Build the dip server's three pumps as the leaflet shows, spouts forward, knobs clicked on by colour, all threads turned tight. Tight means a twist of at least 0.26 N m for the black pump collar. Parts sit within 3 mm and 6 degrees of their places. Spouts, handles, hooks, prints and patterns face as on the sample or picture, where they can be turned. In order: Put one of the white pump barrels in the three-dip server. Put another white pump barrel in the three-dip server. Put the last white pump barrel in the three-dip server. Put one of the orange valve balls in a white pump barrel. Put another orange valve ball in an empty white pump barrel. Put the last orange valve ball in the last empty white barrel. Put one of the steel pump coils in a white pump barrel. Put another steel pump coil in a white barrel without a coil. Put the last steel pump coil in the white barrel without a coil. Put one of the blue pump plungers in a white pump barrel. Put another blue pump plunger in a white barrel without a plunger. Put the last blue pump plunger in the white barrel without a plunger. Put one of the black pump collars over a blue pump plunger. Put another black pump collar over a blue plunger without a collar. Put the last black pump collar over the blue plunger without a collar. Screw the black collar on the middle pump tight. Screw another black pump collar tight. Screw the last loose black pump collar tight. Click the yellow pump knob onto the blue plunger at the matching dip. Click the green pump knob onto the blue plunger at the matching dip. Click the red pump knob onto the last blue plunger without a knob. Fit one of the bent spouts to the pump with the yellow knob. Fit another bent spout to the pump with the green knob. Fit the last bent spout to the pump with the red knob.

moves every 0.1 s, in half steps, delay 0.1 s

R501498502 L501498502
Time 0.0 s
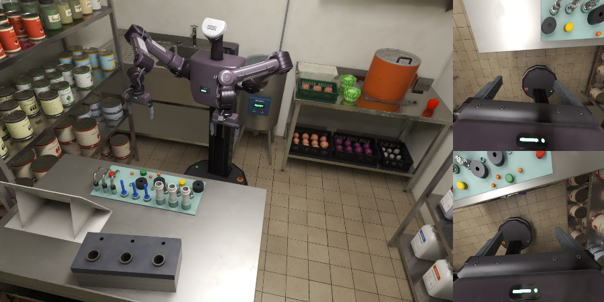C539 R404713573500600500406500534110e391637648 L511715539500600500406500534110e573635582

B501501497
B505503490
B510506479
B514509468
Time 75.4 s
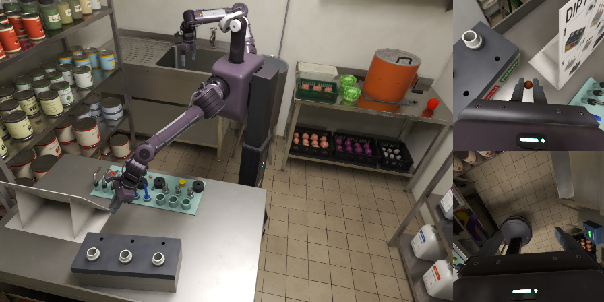C539 R453693703500600500545500589110e528617707 L401737437450582472451500587017e494637483

L491482396500490500500
L489482396500490500500
L489482396498492501500
L490484400498492501500
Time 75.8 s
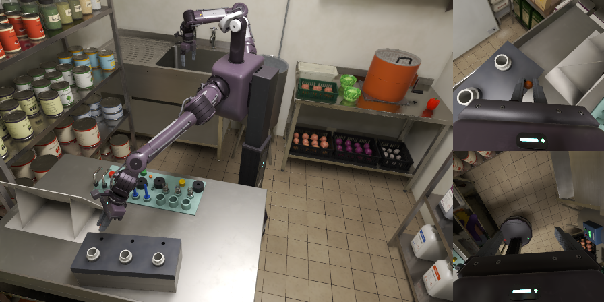C539 R453693703500600500545500589110e528617707 L398734413452582469445500583017e486643481

L492488412498492501500
L495494428498492501500
L500502454
L499504479
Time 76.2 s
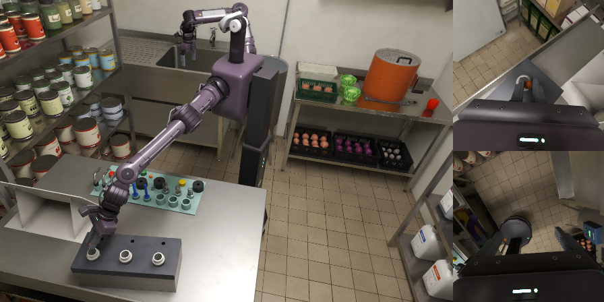C539 R453693703500600500545500589110e528617707 L397733396454582466441500580017e474653481

L502502493
hold
L504498499
hold
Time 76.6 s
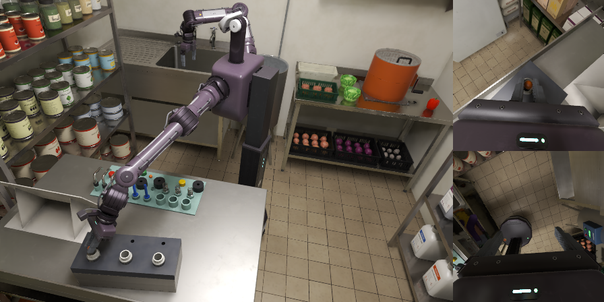C539 R453693703500600500545500589110e528617707 L396733394454582465440501580017e471656481

hold
hold
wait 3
L503496503
hold
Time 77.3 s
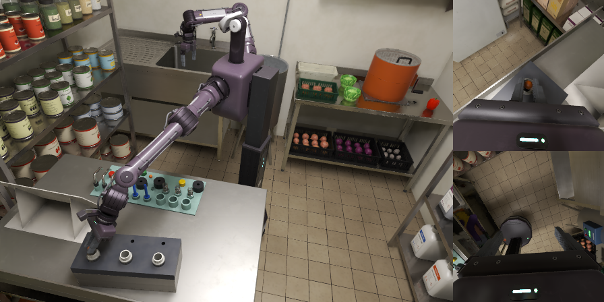C539 R453693703500600500545500589110e528617707 L396733394454582465440501580017e471656481

hold
hold
L505504503
L505510503
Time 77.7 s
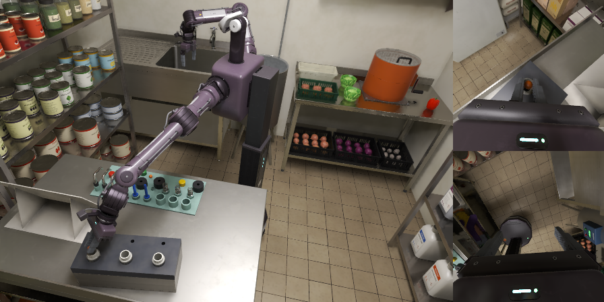C539 R453693703500600500545500589110e528617707 L396733394454582465440501580017e471656481

L505510503
L503508501501500502516
L503504501
hold
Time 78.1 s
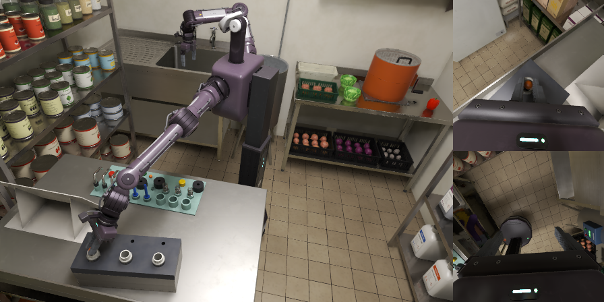C539 R453693703500600500545500589110e528617707 L397736394454582466440500580017e471657481

hold
hold
hold
hold
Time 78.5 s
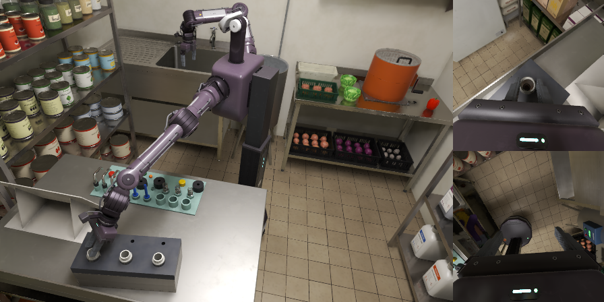C539 R453693703500600500545500589110e528617707 L397736394454582466440500580033e471657481

hold
hold
L504488505
L507478515499500498497
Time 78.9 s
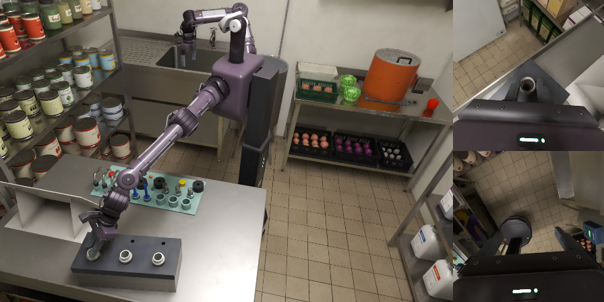C539 R453693703500600500545500589110e528617707 L397736394454582466440500580033e471657481

L512480544501504497500
L516488575503508497500
L519498597503510495500
L520508607503510495500e544450507
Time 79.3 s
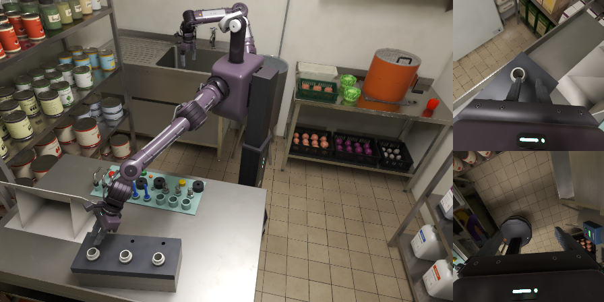C539 R453693703500600500545500589110e528617707 L399733406454583468443501582030e479649480

L520514611503512495500
L520516611504512492500
L520514611504510494500
L520514611504510494500
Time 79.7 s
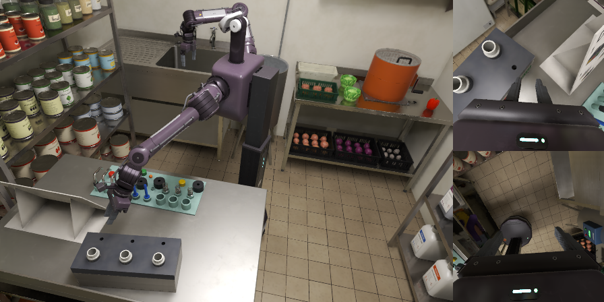C539 R453693703500600500545500589110e528617707 L402736430456586473450502587030e489639482

L522514611504512494500
L522516611504512492500
L522514611503512495500
L520514611503512495500
